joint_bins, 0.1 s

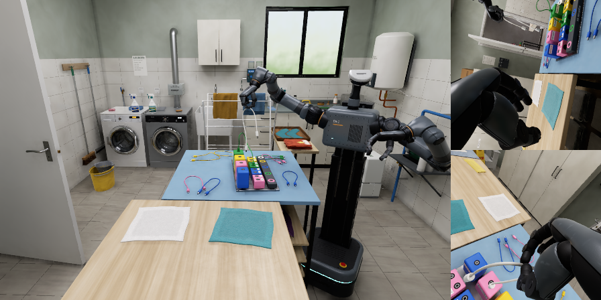R joints 82 115 -53 107 97 -83 48, 496 -477 443, 5 14 -99, 87 -49 -2, 0, tips 18 37 108, 24 51 110, 6 45 64, -14 43 56. L joints 23 60 6 107 -78 69 108, 535 202 320, 63 -20 -75, 0 97 -26, 37, tips 17 -20 124, 26 -73 125, 6 -73 125, -15 -73 121. Torso joints 704. Base. Camera 1808 288 736, -77 -54 -34, -58 82 0

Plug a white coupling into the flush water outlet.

129 123 132 136 127 124 137 0 128 128 128 128 128 128 128 128 128 128 128 128 128 128 128 128 128 128 128 97 128 128 128 128 128 128 128 128 128 128 128 128 128 128 128 128
